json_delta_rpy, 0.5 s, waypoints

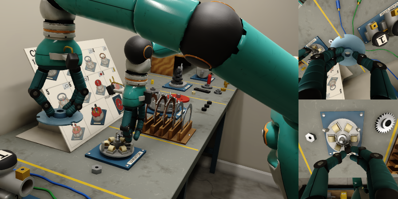R 527 150 62, 0 0 -100, -4 -100 0, 8, tips 0 -13 145, 12 14 146, -12 11 146. L 618 350 182, 0 -1 -100, 65 76 -1, 19, tips 0 19 144, 12 -18 145, -12 -17 145. Base. Camera 277 854 406, 27 -91 -30, -95 -31 10

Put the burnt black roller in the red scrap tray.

{"right": {"position": {"x": 3.8, "y": -35.8, "z": 99.2}, "rotation": {"roll": -0.2, "pitch": 0.2, "yaw": -0.9}, "grip": 0.03, "thumb": {"thumb_x": 0.0, "thumb_y": 2.1, "thumb_z": -1.1}, "index": {"index_x": 0.0, "index_y": -3.3, "index_z": -1.2}, "middle": {"middle_x": 0.0, "middle_y": 0.0, "middle_z": -0.5}}, "left": {"position": {"x": -0.4, "y": -0.2, "z": 1.3}, "rotation": {"roll": 0.4, "pitch": -0.2, "yaw": 0.1}, "grip": 0.03, "thumb": {"thumb_x": 0.0, "thumb_y": -30.3, "thumb_z": -15.5}, "index": {"index_x": 0.0, "index_y": 24.7, "index_z": -11.3}, "middle": {"middle_x": 0.0, "middle_y": 25.7, "middle_z": -12.8}}, "base": {"forward": 0.1, "left": -0.1, "turn_left": 0.0}}
